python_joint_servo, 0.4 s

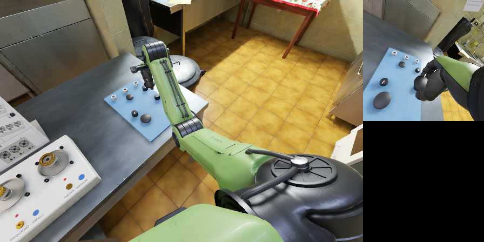R joints 45 -1 80 -88 -1, 683 -142 192, 0 0 -100, 100 3 0, 44, tips 15 17 124, 23 76 125, 6 76 125, -10 42 56. Torso joints 807. Base. Head -26 54. Camera 116 -33 672, 52 -25 -81, -44 -90 0
arm.servo_j([0.780, -0.021, 1.401, -1.539, -0.021])
arm.gripper.move(0.044)
arm.move_thumb(0.015, 0.017, 0.124)
arm.move_index(0.023, 0.076, 0.125)
arm.move_middle(0.006, 0.076, 0.125)
arm.move_ring(-0.010, 0.042, 0.056)
torso.move(0.807)
base.move(0.000, 0.000, 0.000)
head.move(-0.451, 0.951)

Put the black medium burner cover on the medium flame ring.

arm.servo_j([0.781, -0.026, 1.402, -1.541, -0.021])
arm.gripper.move(0.029)
arm.move_thumb(0.016, 0.032, 0.122)
arm.move_index(0.023, 0.068, 0.124)
arm.move_middle(0.006, 0.069, 0.124)
base.move(-0.017, -0.002, 0.190)
head.move(-0.450, 0.951)
